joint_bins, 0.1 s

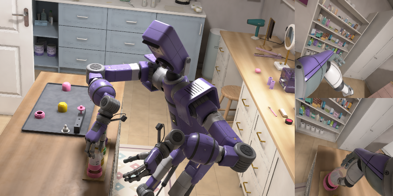R joints 114 18 -93 103 55 -69 66, 506 85 128, 0 0 -100, 89 45 0, 36, tips 15 20 124, 24 70 126, 7 72 125, -10 43 56. L joints 2 72 30 132 27 -57 131, 514 382 256, 82 -40 -42, -43 -90 0, 80, tips 15 1 124, 24 -94 126, 7 -95 125, -10 -41 66. Torso joints 439. Base. Camera 1104 1381 1155, -48 -75 -46, -86 50 10

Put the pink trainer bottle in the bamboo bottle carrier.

127 128 127 128 126 129 128 57 128 128 128 128 128 128 128 128 128 128 128 128 128 128 128 128 128 128 128 214 128 128 128 128 128 128 128 128 128 128 128 128 128 128 128 128
